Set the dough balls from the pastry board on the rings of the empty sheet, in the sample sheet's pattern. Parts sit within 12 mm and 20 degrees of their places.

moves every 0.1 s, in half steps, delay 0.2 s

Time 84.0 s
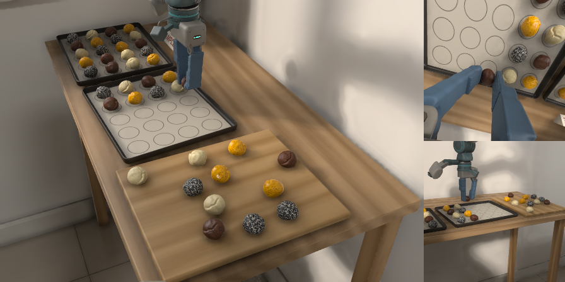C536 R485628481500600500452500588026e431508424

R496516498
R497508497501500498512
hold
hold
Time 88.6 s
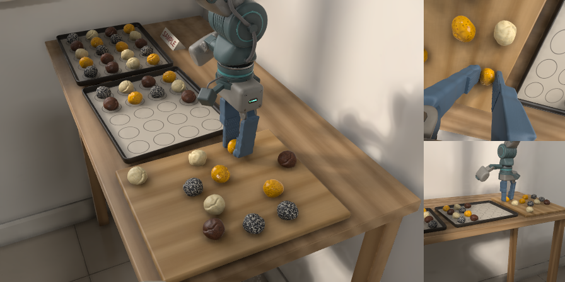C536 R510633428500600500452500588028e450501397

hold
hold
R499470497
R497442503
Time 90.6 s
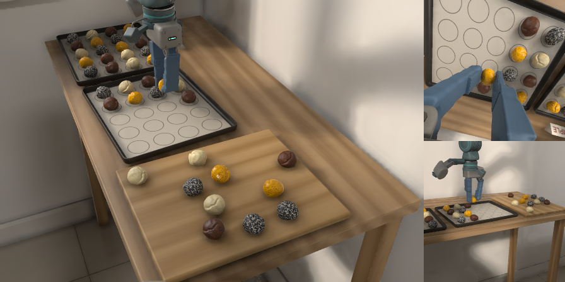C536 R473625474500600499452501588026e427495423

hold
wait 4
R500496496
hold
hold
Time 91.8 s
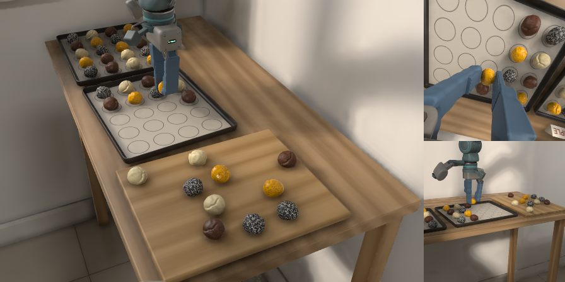C536 R473626474500600500452500588026e427496423

R498532499
R497518497
R499508497500500500512
hold
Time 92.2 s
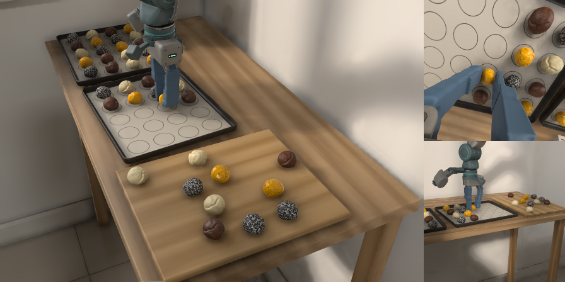C536 R472634474500600500452500588026e428501424

hold
hold
hold
hold
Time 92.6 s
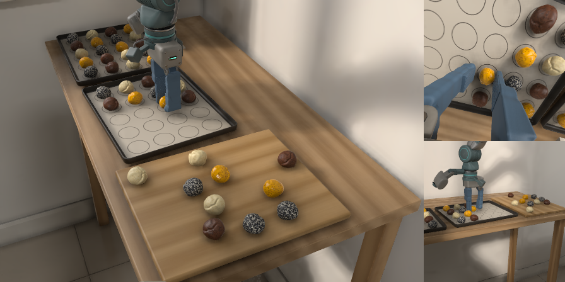C536 R473635474500600499452500588038e428503424

hold
R498470499
R499442497
R505422478
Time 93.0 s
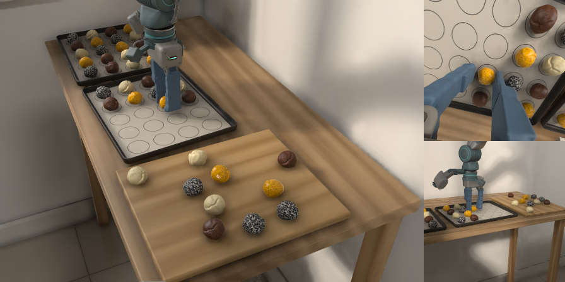C536 R473635474500600499452500588038e428503424

R514428447500500500505
R526444420
R532462403
R533480394
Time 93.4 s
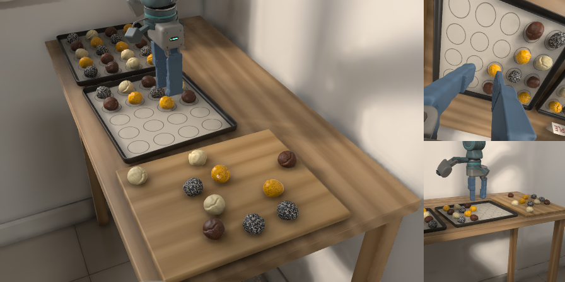C536 R475621468501600500452500588038e428492420

R533490394
R531496394
R534496393
R534496393
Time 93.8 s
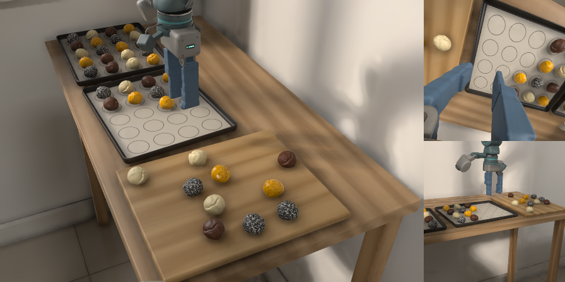C536 R484618448500600500452500588043e433484409

R534498393
R533496394
R534496393
R536496393
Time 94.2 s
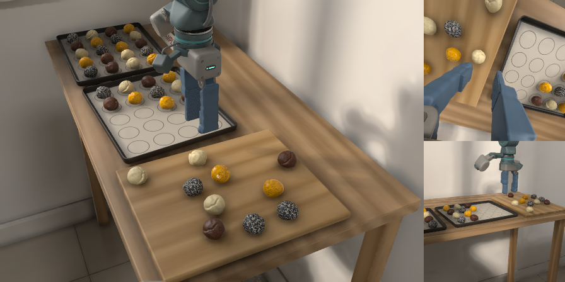C536 R492618428500600500452500588043e439481398

R533498394
R533500394500500500500
R533500394
R533504394
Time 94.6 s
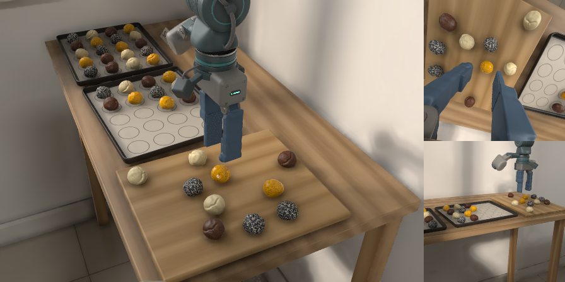C536 R501618407500600500452500588043e445480386

R533506399
R527514414
R521520433
R511520461
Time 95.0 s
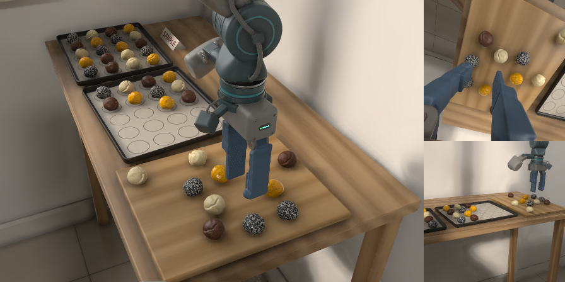C536 R510619387500600500452500588043e450482373

R505512483
hold
R497500501
hold
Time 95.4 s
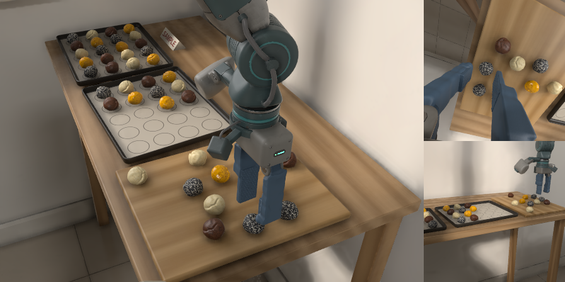C536 R513623380500600500452500588043e453485368

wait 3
R496498505
hold
hold
R497496501
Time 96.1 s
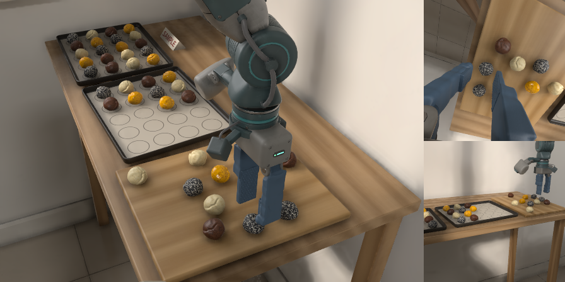C536 R513623380500600500452500588043e454486368

hold
hold
R496520498
R497540497
R497546497
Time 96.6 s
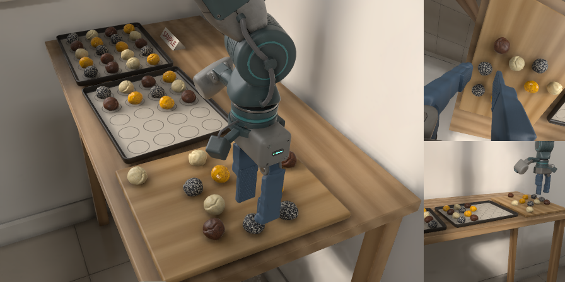C536 R513623380500600500452500588043e453485369

R501530498
R499516497
R498508495500500500480
hold
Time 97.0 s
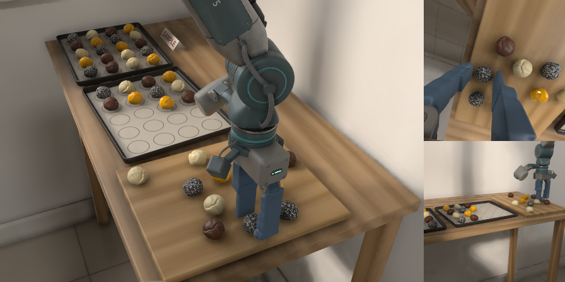C536 R513632380500600500452500588043e456491369

R501498498
hold
hold
hold
